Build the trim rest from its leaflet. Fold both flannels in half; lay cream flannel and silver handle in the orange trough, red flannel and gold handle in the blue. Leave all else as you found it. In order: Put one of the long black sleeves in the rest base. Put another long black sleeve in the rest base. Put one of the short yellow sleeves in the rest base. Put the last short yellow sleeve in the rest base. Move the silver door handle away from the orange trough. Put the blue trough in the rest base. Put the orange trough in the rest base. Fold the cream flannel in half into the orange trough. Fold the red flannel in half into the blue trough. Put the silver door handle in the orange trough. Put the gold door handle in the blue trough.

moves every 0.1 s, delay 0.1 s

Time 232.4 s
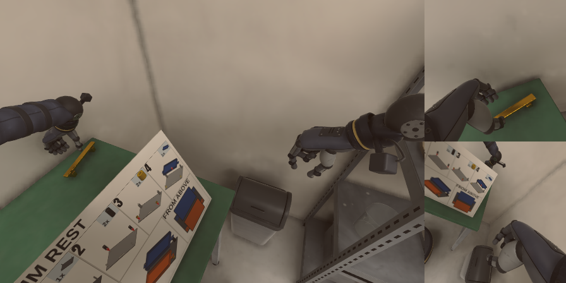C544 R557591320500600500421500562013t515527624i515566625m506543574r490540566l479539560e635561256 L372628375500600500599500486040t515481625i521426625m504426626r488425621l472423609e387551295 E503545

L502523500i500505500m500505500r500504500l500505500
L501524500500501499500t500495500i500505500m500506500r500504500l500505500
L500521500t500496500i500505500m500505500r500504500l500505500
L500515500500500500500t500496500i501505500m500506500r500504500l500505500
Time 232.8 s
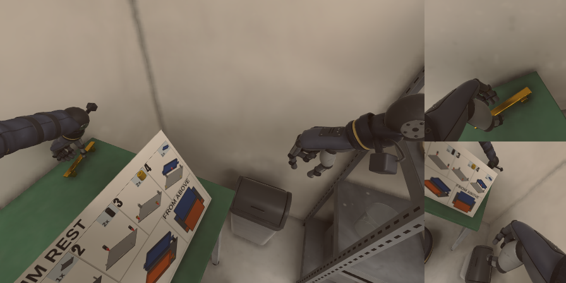C544 R557591320500600500421500562013t515527624i515566625m506543574r490540566l479539560e635561256 L373639374500600500599500485026t515474625i520433625m504433626r488431621l472430609e389556297 E503545

L501507500t500495500i501505500m500506500r499504500l500505500
L501502500i500505500m500506500r499504500l500505500
Lt500496500i500505500m500501500r500504500l500505500
Lt500500499r500504500l500505500
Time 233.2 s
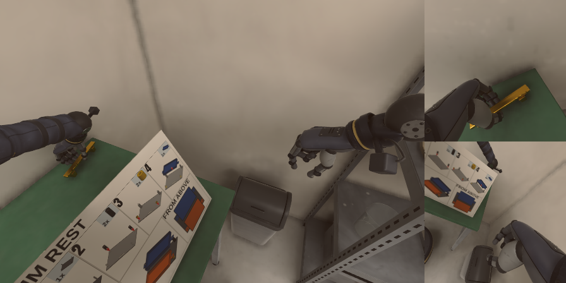C544 R557591320500600500421500562013t515527624i515566625m506543574r490540566l479539560e635561256 L373642375500600500599500486016t515469625i521438626m504439626r487436621l472436609e391559298 E503545

Lt500493498i500503499m500503499r500508500l501505500
Lt501487496i499506498m500506498
Lt501482494i499508496m500506497r500502500
Li499508497m500505498r501503499l500501500
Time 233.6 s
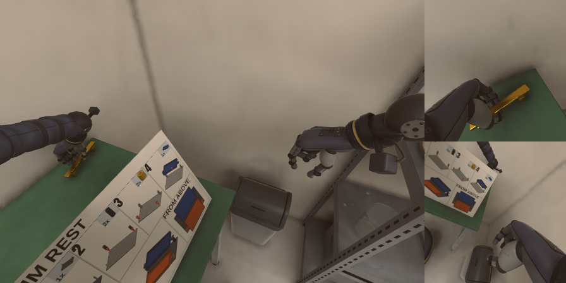C544 R557591320500600500421500562013t515527624i515566625m506543574r490540566l479539560e635561256 L373642375500600500599500485014t515469624i521440625m504440626r487441622l473442609e391559298 E503545

Lt501482494l500501500
Li500509497
Lt501484495
Li500510497
